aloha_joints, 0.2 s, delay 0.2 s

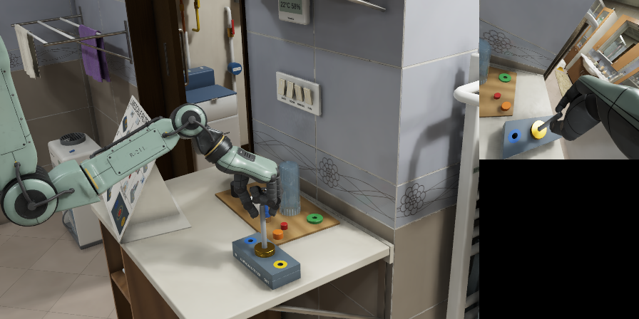R joints 3 -2 111 -23 -73 33, 565 -92 153, 7 -6 -100, 80 -60 9, 9, tips 19 35 148, 21 76 150, 8 52 86, -13 49 76. Torso joints 838. Base. Camera 6 -1056 753, 43 81 -39, 87 -49 -7
[0.058, -0.034, 1.937, -0.402, -1.277, 0.573, 0.08, 0.019, 0.035, 0.148, 0.021, 0.076, 0.150, 0.008, 0.052, 0.086, -0.013, 0.049, 0.076, 0.838, 0.000, 0.000, 0.000]

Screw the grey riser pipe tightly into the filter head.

[0.083, -0.041, 1.945, -0.347, -1.252, 0.497, 0.07, 0.019, 0.036, 0.149, 0.021, 0.076, 0.150, 0.007, 0.052, 0.089, -0.013, 0.049, 0.079, 0.838, 0.000, 0.000, 0.000]
